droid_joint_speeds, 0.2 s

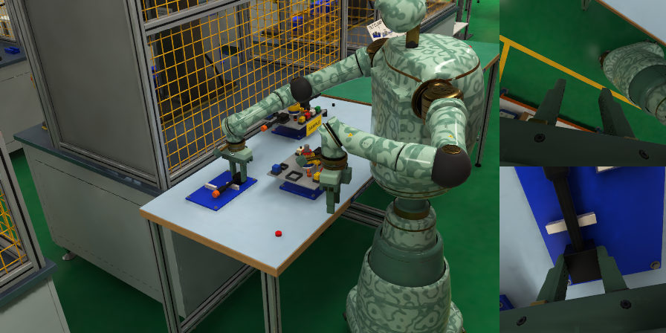R joints 72 14 -77 44 98 -94 12, 597 -178 34, 0 0 -100, 72 -69 1, 35. L joints 89 74 -84 125 125 -112 58, 369 330 211, 0 0 -100, -48 -88 0, 43. Torso joints 390. Base. Camera 661 1474 990, -6 -87 -49, -99 10 -7

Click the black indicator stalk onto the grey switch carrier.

[0.04, 0.06, 0.01, 0.12, 0.05, -0.09, 0.09, 1.00, 0.00, 0.00, 0.00, 0.00, 0.00, 0.00, 0.00, 0.61, 0.000, 0.000, 0.000, 0.00]
